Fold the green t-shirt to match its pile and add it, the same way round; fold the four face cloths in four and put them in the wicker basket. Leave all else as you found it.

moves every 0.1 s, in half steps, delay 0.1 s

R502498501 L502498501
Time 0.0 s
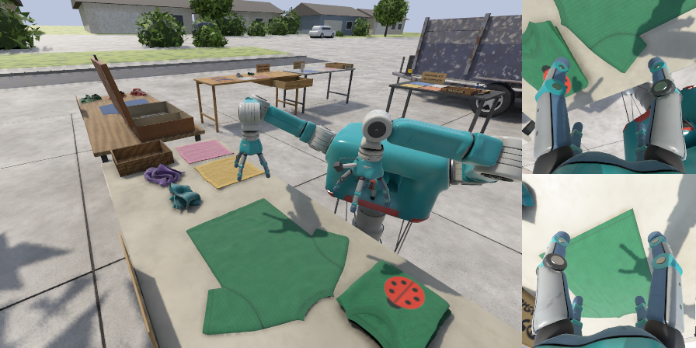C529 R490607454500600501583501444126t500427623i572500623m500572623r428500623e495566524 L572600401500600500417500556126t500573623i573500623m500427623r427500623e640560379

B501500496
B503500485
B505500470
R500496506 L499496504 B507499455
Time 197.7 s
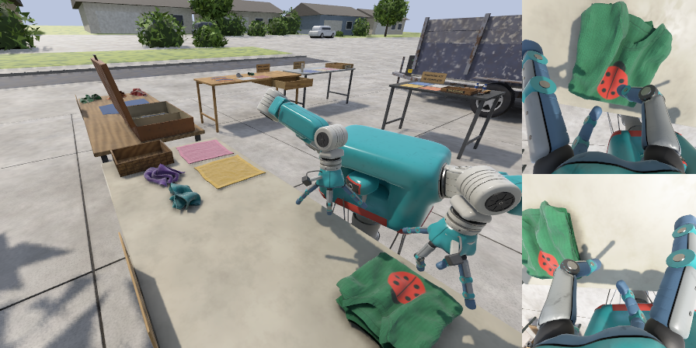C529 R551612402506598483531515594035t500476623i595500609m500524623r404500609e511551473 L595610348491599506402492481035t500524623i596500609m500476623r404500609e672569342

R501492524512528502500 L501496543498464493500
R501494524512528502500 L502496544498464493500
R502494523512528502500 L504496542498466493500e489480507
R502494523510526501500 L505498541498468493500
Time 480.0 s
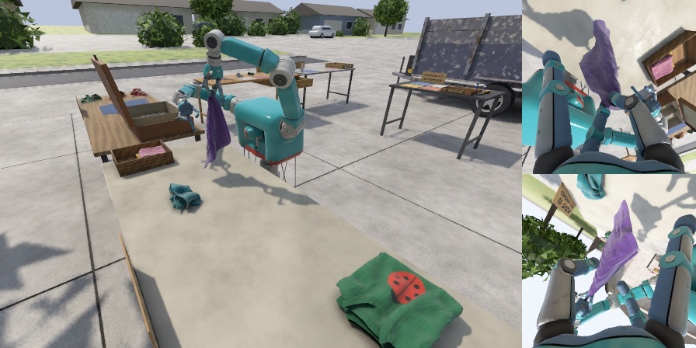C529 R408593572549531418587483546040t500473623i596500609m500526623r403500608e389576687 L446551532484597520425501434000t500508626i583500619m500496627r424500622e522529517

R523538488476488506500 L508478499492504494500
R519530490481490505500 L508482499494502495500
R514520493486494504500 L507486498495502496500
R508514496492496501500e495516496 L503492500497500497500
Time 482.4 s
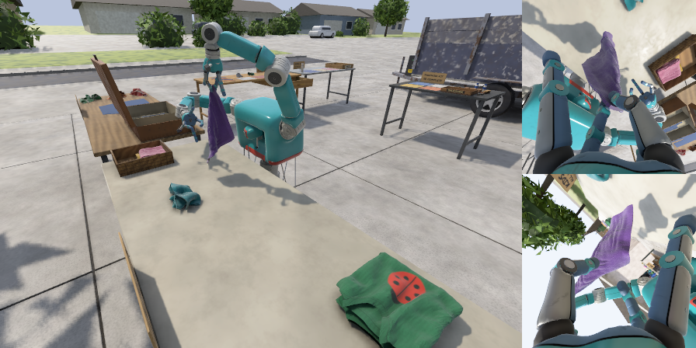C529 R413603569556517419583497556040t500473623i596500609m500526623r403500608e385592684 L448546531490598514423501436000t500508626i583500619m500496627r424500622e517528522

hold
hold
hold
hold
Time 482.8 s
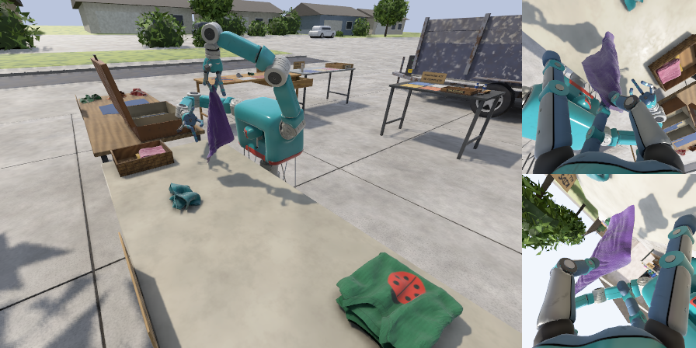C529 R413603569556517419583497556040t500473623i596500609m500526623r403500608e385592684 L448546531490598514423501436000t500508626i583500619m500496627r424500622e517528522

hold
hold
hold
hold
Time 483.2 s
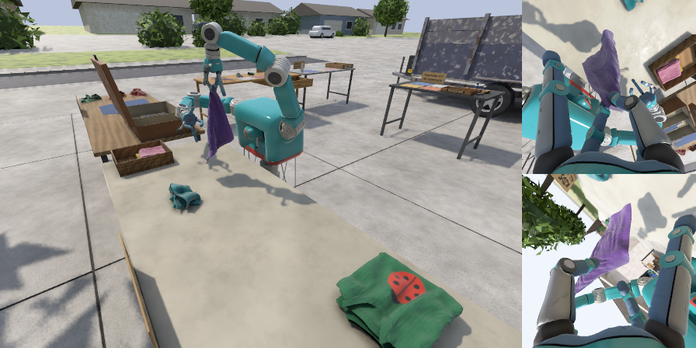C529 R413603569556517419583497556040t500473623i596500609m500526623r403500608e385592684 L448546531490598514423501436000t500508626i583500619m500496627r424500622e517528522

hold
hold
hold
hold
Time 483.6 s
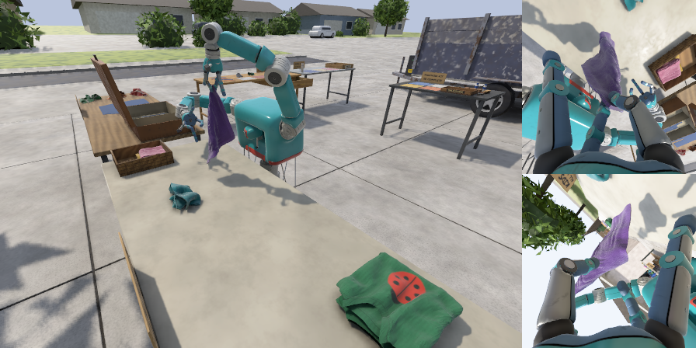C529 R413603569556517419583497556040t500473623i596500609m500526623r403500608e385592684 L448546531490598514423501436000t500508626i583500619m500496627r424500622e517528522

hold
hold
hold
hold
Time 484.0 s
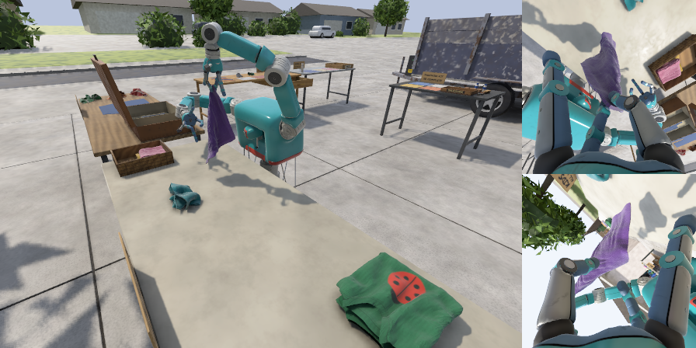C529 R413603569556517419583497556040t500473623i596500609m500526623r403500608e385592684 L448546531490598514423501436000t500508626i583500619m500496627r424500622e517528522

hold
hold
hold
hold
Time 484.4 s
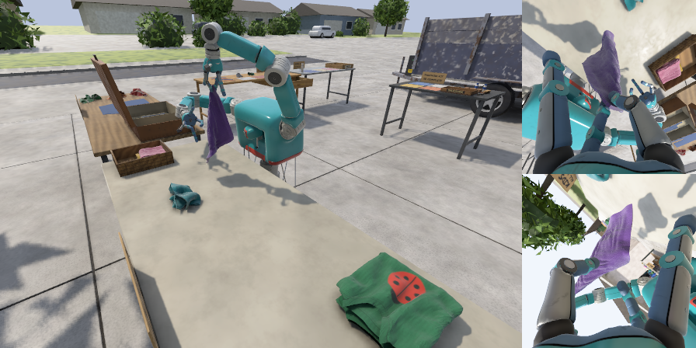C529 R413603569556517419583497556040t500473623i596500609m500526623r403500608e385592684 L448546531490598514423501436000t500508626i583500619m500496627r424500622e517528522

hold
hold
hold
hold
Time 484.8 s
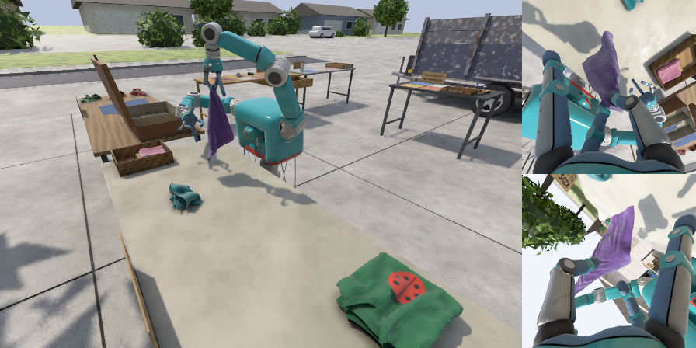C529 R413603569556517419583497556040t500473623i596500609m500526623r403500608e385592684 L448546531490598514423501436000t500508626i583500619m500496627r424500622e517528522

hold
hold
hold
hold
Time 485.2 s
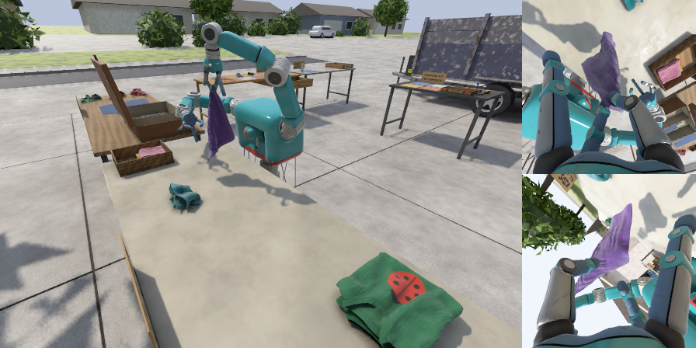C529 R413603569556517419583497556040t500473623i596500609m500526623r403500608e385592684 L448546531490598514423501436000t500508626i583500619m500496627r424500622e517528522

hold
hold
hold
hold
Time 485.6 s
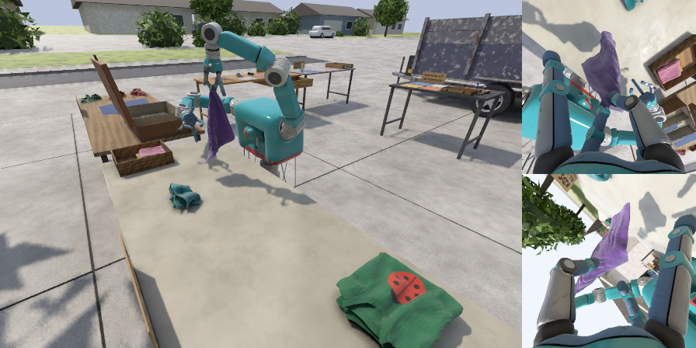C529 R413603569556517419583497556040t500473623i596500609m500526623r403500608e385592684 L448546531490598514423501436000t500508626i583500619m500496627r424500622e517528522

hold
hold
hold
hold
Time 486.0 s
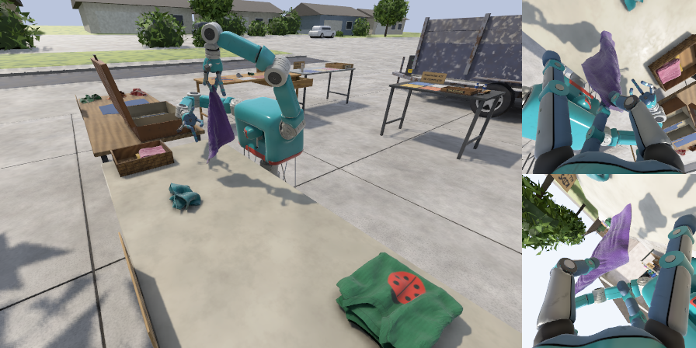C529 R413603569556517419583497556040t500473623i596500609m500526623r403500608e385592684 L448546531490598514423501436000t500508626i583500619m500496627r424500622e517528522

hold
hold
hold
hold
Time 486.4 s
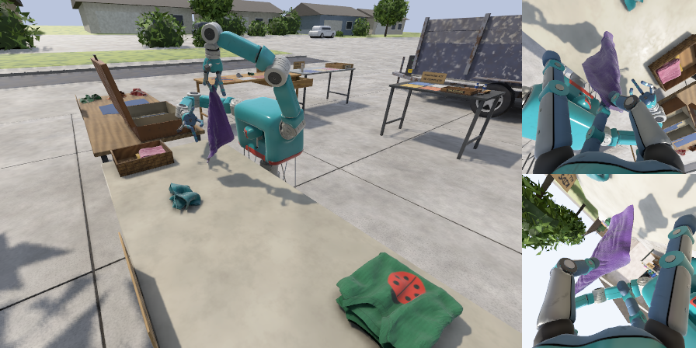C529 R413603569556517419583497556040t500473623i596500609m500526623r403500608e385592684 L448546531490598514423501436000t500508626i583500619m500496627r424500622e517528522

hold
hold
hold
hold
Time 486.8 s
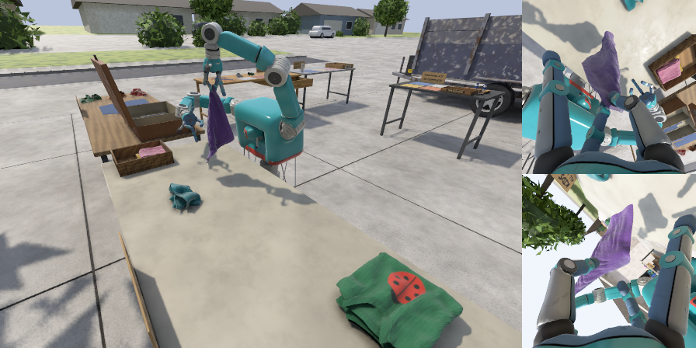C529 R413603569556517419583497556040t500473623i596500609m500526623r403500608e385592684 L448546531490598514423501436000t500508626i583500619m500496627r424500622e517528522

hold
hold
hold
hold
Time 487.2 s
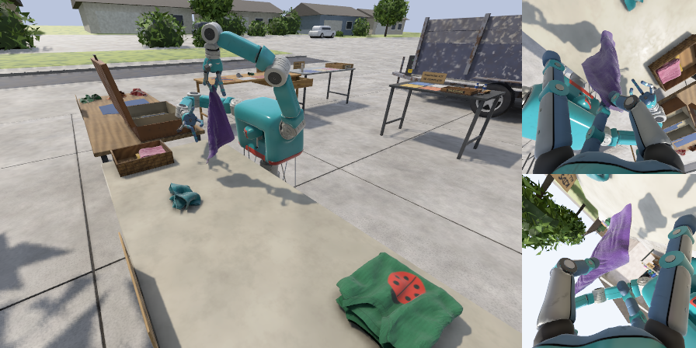C529 R413603569556517419583497556040t500473623i596500609m500526623r403500608e385592684 L448546531490598514423501436000t500508626i583500619m500496627r424500622e517528522

hold
hold
hold
L503498500500504500500
R501498498500498500500 L503498500499508502500
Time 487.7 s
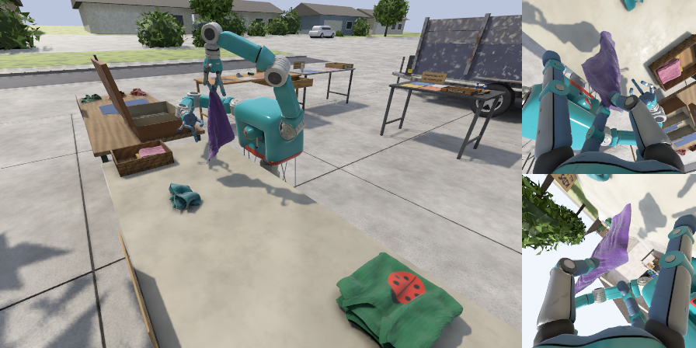C529 R413603569556517419583497556040t500473623i596500609m500526623r403500608e385592684 L448546531490598514423501436000t500508626i583500619m500496627r424500622e517528522

L502496501497516503500
R501498498500498500500 L502496501497524503500
R501498498500498500500 L502498501496534505500
R501498496500496500500 L502498501496542507500e502500491
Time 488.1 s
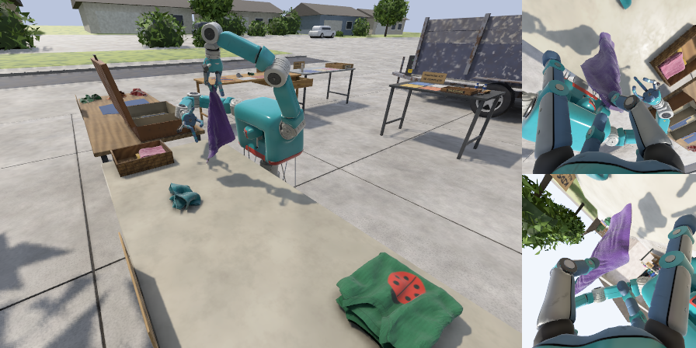C529 R413603568557517419582497557040t500473623i596500609m500526623r403500608e384592684 L448546531490599514416499446000t500508626i583500619m500496627r424500622e517529522

R501498496498494499500 L503496503495552509500
R501498496498494499500 L503496503495558509500
R501500493500494500500 L502498501494564508500
R502500491499494502500 L501498498492566509500
